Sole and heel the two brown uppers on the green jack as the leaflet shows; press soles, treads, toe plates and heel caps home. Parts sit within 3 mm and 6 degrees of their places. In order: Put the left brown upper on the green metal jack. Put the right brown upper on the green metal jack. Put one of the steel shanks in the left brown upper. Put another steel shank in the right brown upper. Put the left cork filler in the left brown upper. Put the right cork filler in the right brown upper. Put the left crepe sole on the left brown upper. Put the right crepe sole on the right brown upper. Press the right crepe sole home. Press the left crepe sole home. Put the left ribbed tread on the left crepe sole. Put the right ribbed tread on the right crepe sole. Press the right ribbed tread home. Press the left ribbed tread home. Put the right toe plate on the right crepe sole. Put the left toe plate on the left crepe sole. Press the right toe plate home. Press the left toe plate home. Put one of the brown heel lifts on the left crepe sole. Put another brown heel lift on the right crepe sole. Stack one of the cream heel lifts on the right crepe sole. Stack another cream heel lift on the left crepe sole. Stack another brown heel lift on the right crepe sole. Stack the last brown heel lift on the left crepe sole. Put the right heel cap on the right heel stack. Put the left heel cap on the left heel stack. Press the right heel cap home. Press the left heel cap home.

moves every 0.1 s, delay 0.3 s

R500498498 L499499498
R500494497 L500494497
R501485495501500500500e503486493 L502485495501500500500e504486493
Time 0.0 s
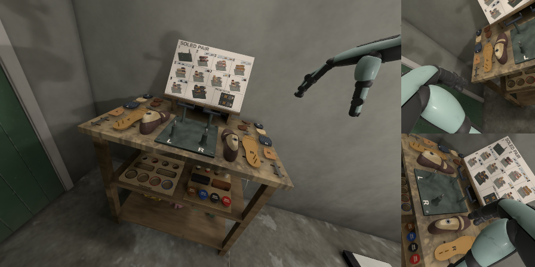C531 R562510317500600500457500590080t513490603i518589604m503590605e613523275 L468491281500600500543500410081t513510603i518411604m503410605e427486220 E472509

R502476493e507473486 L502477493e505472485
R502471492e508465482 L502471492501500501500e507466482
R501472495501500500500e505463482 L500472496e509469487
R499476501e505464482 L498476501e507473491
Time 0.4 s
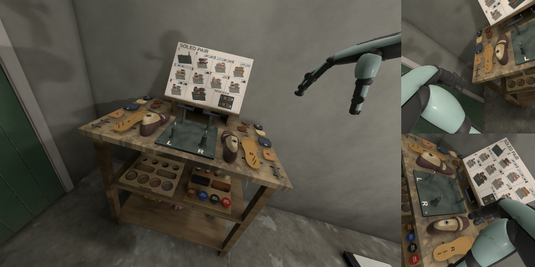C530 R561510318500600500457500590080t513490603i518589604m503590605e612524275 L467491282500600500543500410081t513510603i518411604m503410605e428487219 E472509

R498481503500500500500e505466483 L497482504e504476494
R497486503499500500500e505468484 L497486504500500499500e501478495
R497492502e505473486 L497492503500500499500e498482497
R499498501500500500500e503485491 L497498501e498492500
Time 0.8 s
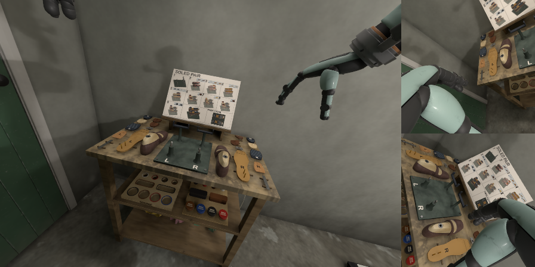C526 R556514327500600501455499589080t513490603i518589604m503590605e610524278 L462495290499600501545501411081t513510603i518411604m503410605e427488221 E472509

L498501500
hold
R499497499 L500497499500500500500
hold
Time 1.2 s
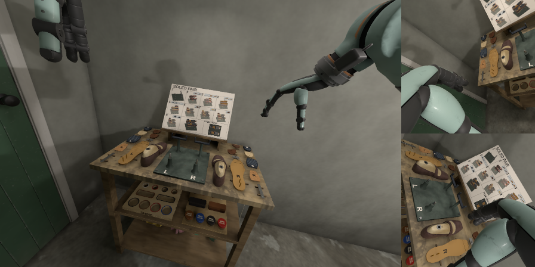C524 R552521334500600500455500589080t513490603i518589604m503590605e609522278 L459502297500600500545500411081t513510603i518411604m503410605e425489224 E472509

B502500499
B507502493
B516504486
B525506478
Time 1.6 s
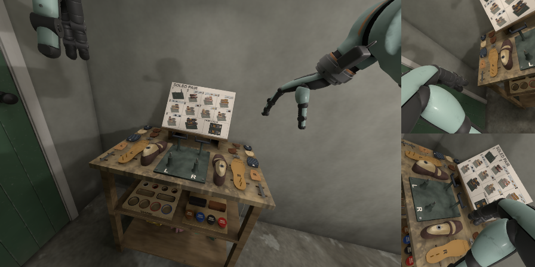C524 R552521333500600500455500589080t513490603i518589604m503590605e609521277 L459501296500600500545500411081t513510603i518411604m503410605e425489223 E472509

B533508470
B541510464
B548511458
L500498498 B554511452
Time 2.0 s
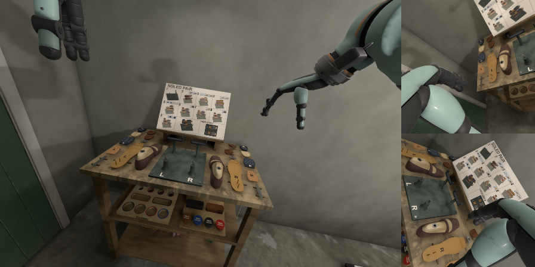C524 R552521334500600500455500589080t513490603i518589604m503590605e609521278 L459501297500600500545500411081t513510603i518411604m503410605e425489222 E472509

B559512448
B562513446
B564514444
B566514442
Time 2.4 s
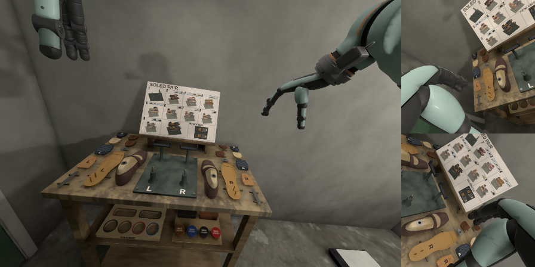C524 R552521334500600500455500589080t513490603i518589604m503590605e610521277 L459501297500600500545500411081t513510603i518411604m503410605e427489220 E472509

B565513442
B563513444
B560513447
B557512451
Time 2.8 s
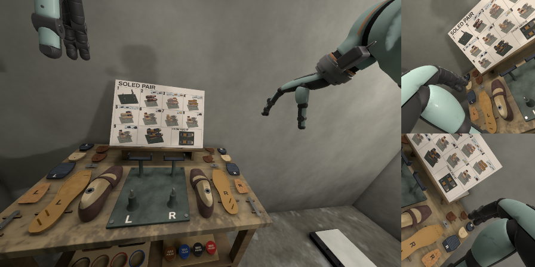C524 R552521334500600500455500589080t513490603i518589604m503590605e610521277 L459501296500600500545500411081t513510603i518411604m503410605e428489219 E472509

B551511456
B544510461
B537508467
B529506474
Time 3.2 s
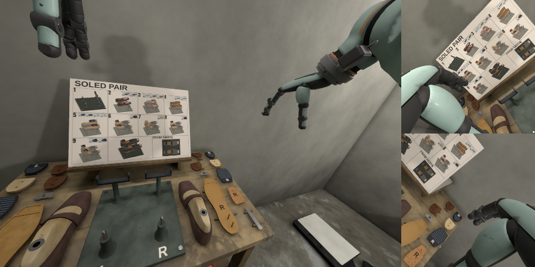C524 R552520333500600500455500589080t513490603i518589604m503590605e611521276 L459501296500600500545500411081t513510603i518411604m503410605e427489219 E472509

B521505481
B512503489
hold
hold
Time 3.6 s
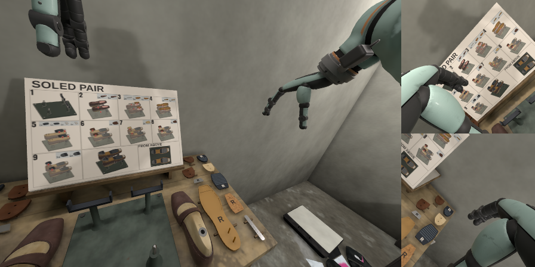C524 R553520333500600500455500589080t513490603i518589604m503590605e610521276 L460501296500600500545500411081t513510603i518411604m503410605e427488220 E472509

hold
hold
hold
hold
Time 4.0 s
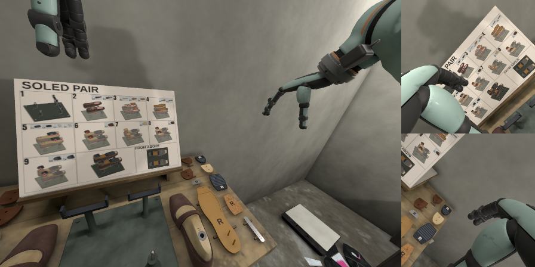C524 R552520333500600500455500589080t513490603i518589604m503590605e610522277 L459501296500600500545500411081t513510603i518411604m503410605e425489223 E472509

hold
hold
hold
hold
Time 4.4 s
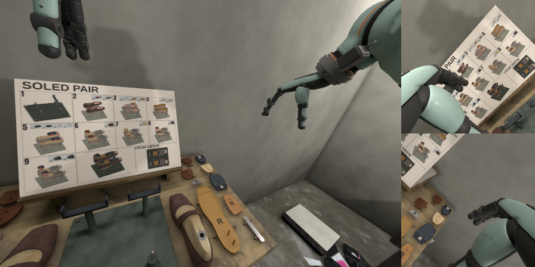C524 R552521334500600500455500589080t513490603i518589604m503590605e609521277 L459501296500600500545500411081t513510603i518411604m503410605e425489223 E472509

E506505
E527522
E557548
E584571
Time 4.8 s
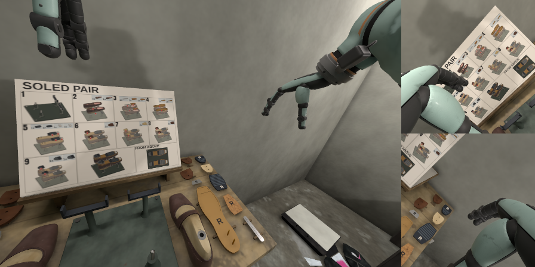C524 R552521333500600500455500589080t513490603i518589604m503590605e609521277 L459501296500600500545500411081t513510603i518411604m503410605e425489223 E472509

E595580
E584570
E555546
hold
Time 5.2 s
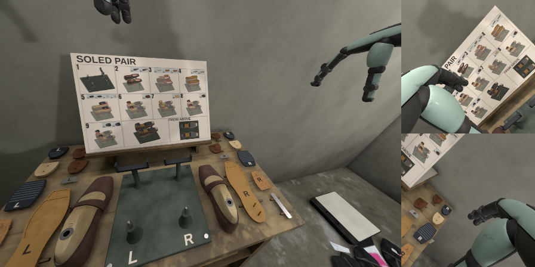C538 R575515318500600500478500597080t513490603i518589604m503590605e617516250 L476496304500600500522500403081t513510603i518411604m503410605e426484241 E486521

hold
hold
hold
hold
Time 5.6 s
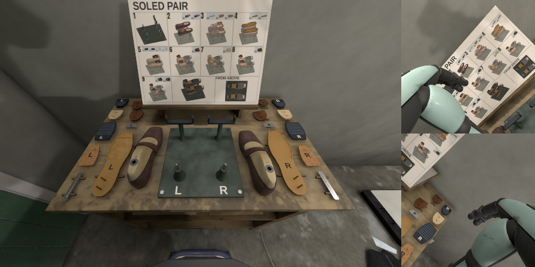C550 R594511299500600500500500600080t513490603i518589604m503590605e619512223 L494492308500600500500500400081t513510603i518411604m503410605e431479259 E500532

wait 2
L499499500500499499500
L499499503501498497500
L500499507503497493500
L501499512504495490500
L501499517505493486500e493504505
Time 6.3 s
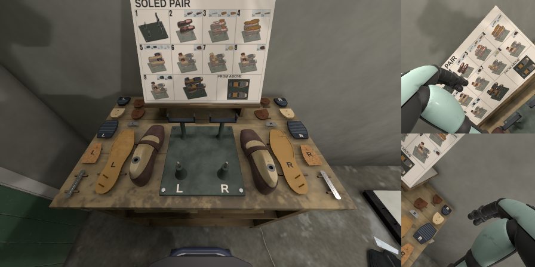C550 R594511299500600500501500600080t513490603i518589604m503590605e619512223 L495492309501600500500500400081t513510603i518411604m503410605e431479259 E500533

L502499521507492483500e490505505
L502497525508491480500e488506507
L502494528509492477500e486508508
L502492531511493474500e484510508
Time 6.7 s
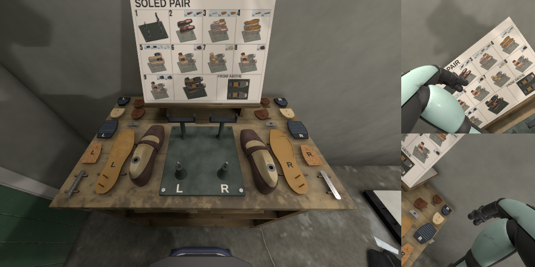C550 R594511299500600500501500600080t513490603i518589604m503590605e619512222 L496492316518598507509506401081t513510603i518411604m503410605e428480261 E500533

L501490532512495472500e482511508
L500487531513497471500e480512508
L500484526514501470500e479513507
L499484521515505470500e477515507
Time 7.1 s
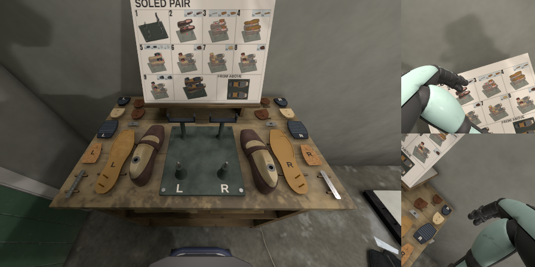C550 R594511299500600500501500600080t513490603i518589604m503590605e619512223 L499489330549584524524513404081t513510603i518411604m503410605e422483263 E500533

L496485516518510475500e476518508
L493488510522515484500e475521508
L491496502526517494500e475523508
L492504494528518502500e476523507
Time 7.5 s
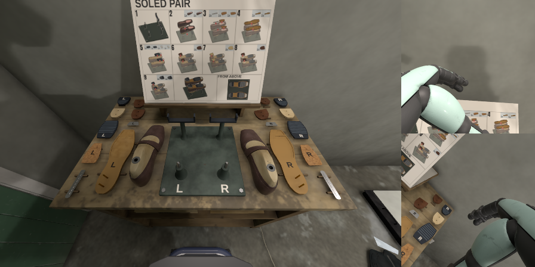C550 R594511299500600500501500600080t513490603i518589604m503590605e619512223 L500482342580549535528521406081t513510603i518411604m503410605e413489266 E500533

L493513486529519508500e477523505
L493523479528521513500
L493534474525522517500
L491544471522522519500e479523500
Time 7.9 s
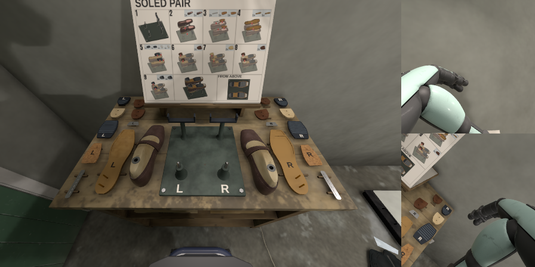C550 R594511299500600500501500600080t513490603i518589604m503590605e620512222 L498481341591531528506555417081t513510603i518411604m503410605e403498268 E500533

L488553469520522522500e480522498
L483560469517522525500e482519496
L478565470514521527500e483518495
L473567473511518528500e485516494
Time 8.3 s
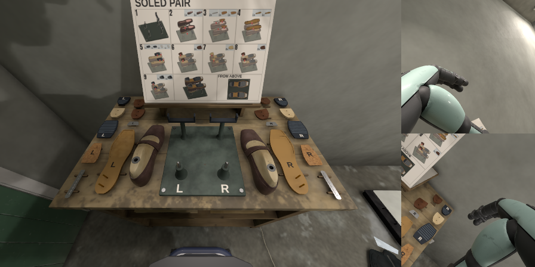C550 R594511299500600500501500600080t513490603i518589604m503590605e619512222 L495498330587547513466577446081t513510603i518411604m503410605e393507269 E500533

L469566476508516529500e486515493
L465562479506514528500e488515494
L463557482504512527500e490510493
L462551484503510526500e491509493
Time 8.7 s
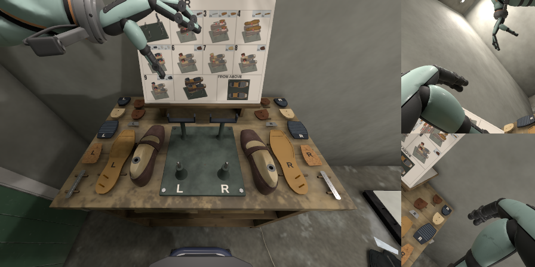C550 R594511299500600500501500600080t513490603i518589604m503590605e620512223 L484529317564576503426563476081t513510603i518411604m503410605e384515266 E500533

L463543487502508524500e493507494
L465536490501506522500e494506495
L469529491501504519500e495506496
L474522493501503515500e496506497
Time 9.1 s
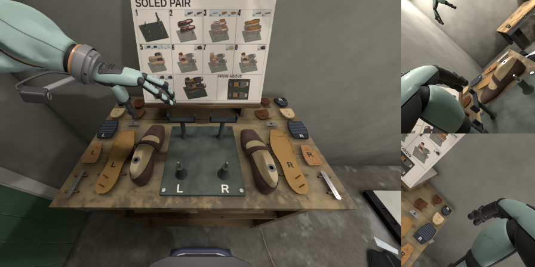C550 R594511299500600500501500600080t513490603i518589604m503590605e620512222 L467554310531595500405531493081t513510603i518411604m503410605e379521261 E500533

L480516494500502511500
L486510496500502508500
L493504498500501505500
hold
